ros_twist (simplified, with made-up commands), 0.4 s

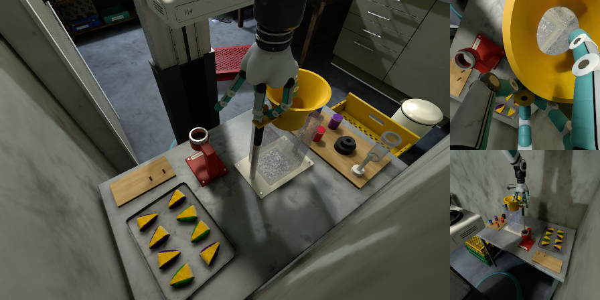R 556 -76 332, -1 0 -100, 95 -32 0, 23, tips 0 -20 145, 90 -29 145, 11 15 146, -12 16 146, -94 -31 144. Camera 817 -334 673, -50 30 -81, 54 84 -3

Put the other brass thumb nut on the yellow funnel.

twist: {linear: {x: 0.000, y: 0.001, z: -0.024}, angular: {x: 0.00, y: 0.00, z: 0.00}}
gripper: {position: 0.009}
thumb: {thumb_x: 0.000, thumb_y: 0.000, thumb_z: 0.000}
index: {index_x: 0.000, index_y: 0.000, index_z: 0.000}
middle: {middle_x: 0.000, middle_y: 0.000, middle_z: 0.000}
ring: {ring_x: 0.000, ring_y: 0.000, ring_z: 0.000}
little: {little_x: 0.000, little_y: 0.000, little_z: 0.000}
